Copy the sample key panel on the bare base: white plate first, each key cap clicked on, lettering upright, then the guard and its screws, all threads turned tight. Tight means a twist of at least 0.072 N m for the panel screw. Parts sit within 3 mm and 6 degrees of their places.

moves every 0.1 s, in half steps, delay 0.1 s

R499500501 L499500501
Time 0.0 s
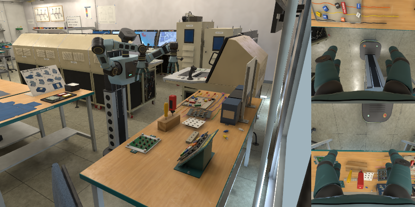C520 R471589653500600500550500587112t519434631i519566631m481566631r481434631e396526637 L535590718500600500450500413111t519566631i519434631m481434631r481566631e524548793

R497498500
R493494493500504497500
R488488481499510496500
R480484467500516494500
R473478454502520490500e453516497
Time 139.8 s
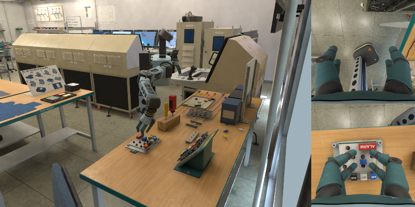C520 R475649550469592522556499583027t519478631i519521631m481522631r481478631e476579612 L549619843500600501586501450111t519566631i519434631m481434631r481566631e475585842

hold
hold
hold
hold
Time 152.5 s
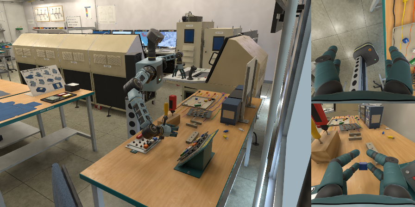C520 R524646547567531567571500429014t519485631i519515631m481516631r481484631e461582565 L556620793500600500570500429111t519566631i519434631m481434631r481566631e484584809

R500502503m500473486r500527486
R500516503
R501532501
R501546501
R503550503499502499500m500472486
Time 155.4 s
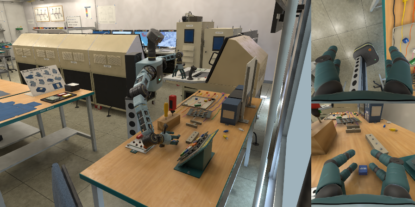C520 R525659547568531567570499429033t519475631i519525631m481524631r481477631e470591564 L556620793500600500570500429111t519566631i519434631m481434631r481566631e484584809

R499484501
R499468501r500499500
R499454501
R499448501
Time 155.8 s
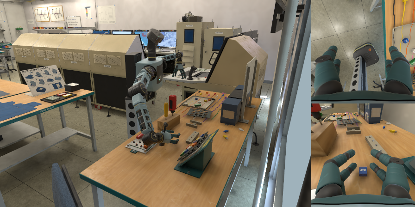C520 R525656547568531566570499429033t519475631i519525631m481524631r481476631e468589564 L556620793500600500570500429111t519566631i519434631m481434631r481566631e484584809

R499450501
R500458500
R500472500
hold
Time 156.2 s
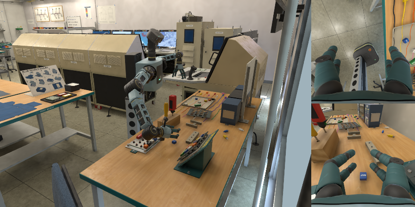C520 R524648547568531566570499429034t519475631i519525631m481524631r481475631e462583565 L556620793500600500570500429111t519566631i519434631m481434631r481566631e484584809

R499496501
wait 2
Rt500498501i500502501m500503501r500498501
Rt500488503i500512503m500513503r500488503
Rt500474503i500527503m500527503r500473503
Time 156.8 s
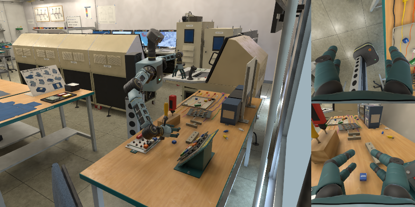C520 R524647547568531567570499429036t519474632i519526632m481526631r481474632e462582565 L556620793500600500570500429111t519566631i519434631m481434631r481566631e484584809

Rt500466499i500535500m500535500r500465500
Rt500472496i500530497m500530497r500470497
hold
hold
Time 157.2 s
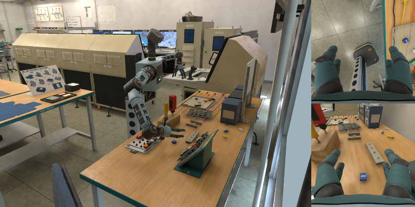C520 R524647547568531567570499429106t519438632i519560633m481561633r481440633e462582565 L556620793500600500570500429111t519566631i519434631m481434631r481566631e484584809

Rt500498500
hold
R499500499496494504500t500513500i500489500m500488500r500511500
R496500496488482511500t500512500i500488500
R496502493477468519500t500511500i500489500m500489500r500511500
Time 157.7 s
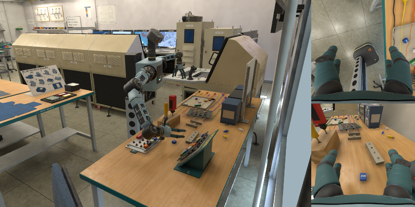C520 R524647547567532567571499429109t519438632i519563632m481563631r481437632e462582565 L556620793500600500570500429111t519566631i519434631m481434631r481566631e484584809

R495504488464454525500t500511499i500490499m500489499r500510499
R495506486455444528500t500511497i500490499m500489498r500510499
R495506486449440528500t500511491i500489494m500489493r500511495
R498508489445438523500t500517483i500487488m500486486r500512488
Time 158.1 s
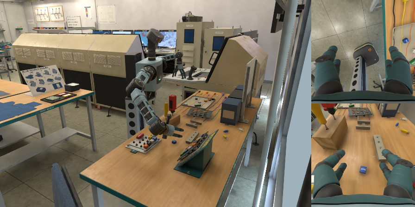C520 R523648546543553573587498450078t519454630i519548631m481548631r481451631e466583564 L556620793500600500570500429111t519566631i519434631m481434631r481566631e484584809

R499508490443438518500t500515484i500483482m500484483r500517482
R502508493440438512500t500511488i500486485m500487486r500514485
R504510496440438506500t500508493i500490489m500491490r500510489
R509510498441438501500t500508496i500492493m500492494r500508493
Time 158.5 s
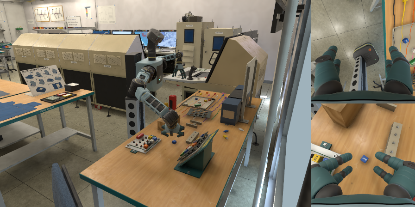C520 R522651543509580560599499487042t519472612i519530616m481530615r481469616e468582564 L556620793500600501570500429111t519566631i519434631m481434631r481566631e484584809

R510512499441438495500t500503499i500493497m500493497r500508496
R510514502441440489500t500503500i500498499m500497499r500502498
R513516505444440484500i500497499m500497499r500504499
R514516506447440478500t500502499i500497498m500497498r500503498
